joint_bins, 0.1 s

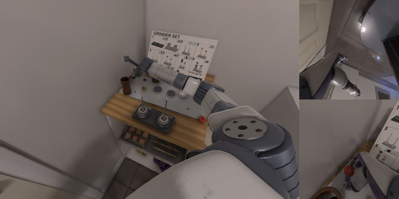R joints 48 47 -46 81 36 -55 81, 717 -347 911, 34 38 -86, 75 -67 0, 19, tips 17 23 106, 17 70 108, 7 45 63, -10 42 57, -22 41 51. L joints 20 33 -83 81 58 -92 70, 118 216 582, -98 2 -21, -19 -45 87, 96, tips 15 12 123, 21 -106 124, 4 -106 125, -13 -107 122, -28 -104 102. Torso joints 701. Base. Head -37 47. Camera 114 -47 1412, 55 -41 -73, -60 -80 0

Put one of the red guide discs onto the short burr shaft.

125 142 131 136 149 133 109 12 128 128 128 128 128 128 128 128 128 128 128 128 128 128 128 128 128 128 128 128 128 128 255 128 128 128 128 128 128 128 128 128 128 128 128 128 128 128 128 128 128 128 128 128
